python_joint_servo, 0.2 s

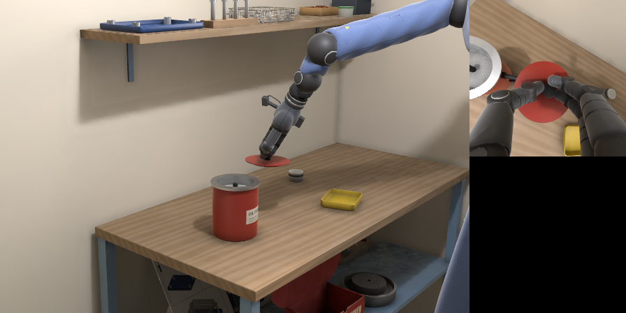R joints 130 35 -124 111 -60 -3 -132, 860 -185 207, 51 1 -86, 36 -91 20, 12, tips 0 -18 175, 15 9 174, -15 23 178. Torso joints 600. Base. Camera -292 1250 708, 64 -72 -27, -74 -67 1
arm.servo_j([2.264, 0.612, -2.164, 1.936, -1.044, -0.055, -2.304])
arm.gripper.move(0.012)
arm.move_thumb(0.000, -0.018, 0.175)
arm.move_index(0.015, 0.009, 0.174)
arm.move_middle(-0.015, 0.023, 0.178)
torso.move(0.600)
base.move(0.000, 0.000, 0.000)

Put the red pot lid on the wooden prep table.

arm.servo_j([2.201, 0.650, -2.158, 1.934, -1.069, -0.129, -2.301])
arm.gripper.move(0.000)
arm.move_thumb(0.000, -0.008, 0.171)
arm.move_middle(-0.015, 0.008, 0.173)
